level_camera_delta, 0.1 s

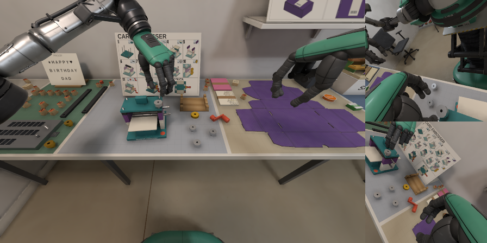R 238 159 233, 0 100 0, -46 0 89, 24, tips 15 27 125, 23 66 126, 6 67 126, -10 41 66, -21 39 59. L -75 195 328, 0 100 -1, -75 1 66, 40, tips 15 -19 124, 23 -74 125, 6 -74 125, -10 -41 66, -22 -40 59. Base. Head 0 32. Camera 390, 0 72 69, 100 0 0

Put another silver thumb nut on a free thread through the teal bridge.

R506502499500501500501t500500500r500500500l500500499 L506495500500480500499t500500500i500500500m500500500r500501500l501501501 B500500500 E501500
